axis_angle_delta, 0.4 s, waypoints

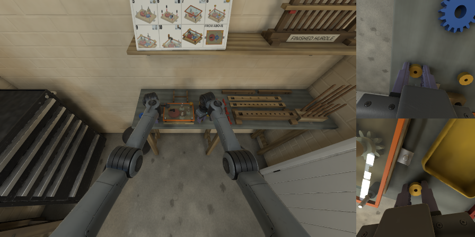R 686 -161 16, 0 0 -100, 55 -83 0, 24. L 687 149 15, 0 0 -100, 100 -1 0, 26. Base. Head 0 56. Camera 231 0 708, 56 0 -83, 0 -100 0

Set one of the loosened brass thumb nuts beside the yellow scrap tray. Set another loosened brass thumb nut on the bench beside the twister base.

right position: -0.1 -0.1 -0.1; rotation: -0.21 0.04 0.98 0.6; gripper: 3.5
left position: -0.1 0.1 0.1; rotation: 0.09 -0.63 0.77 0.4; gripper: 3.6
base: 0.0 0.0 0.0
